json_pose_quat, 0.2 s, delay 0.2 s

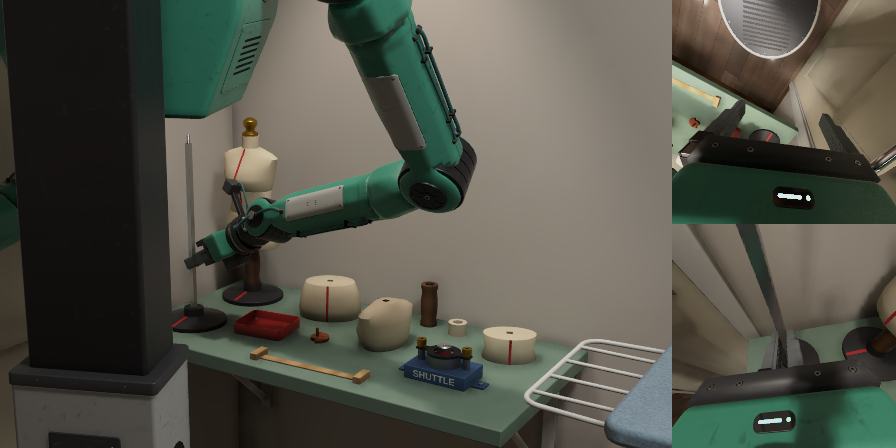R 538 95 121, 35 79 -50, 91 -40 0, 9. L 297 135 198, 0 0 -100, 0 100 0, 110. Base. Camera -1189 -468 659, 95 16 -25, 17 -99 1
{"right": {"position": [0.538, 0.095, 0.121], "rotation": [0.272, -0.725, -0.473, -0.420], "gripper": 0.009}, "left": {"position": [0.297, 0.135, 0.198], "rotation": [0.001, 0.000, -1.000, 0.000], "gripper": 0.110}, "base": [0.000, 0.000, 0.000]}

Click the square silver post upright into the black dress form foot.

{"right": {"position": [0.538, 0.095, 0.107], "rotation": [0.272, -0.727, -0.473, -0.416], "gripper": 0.000}}
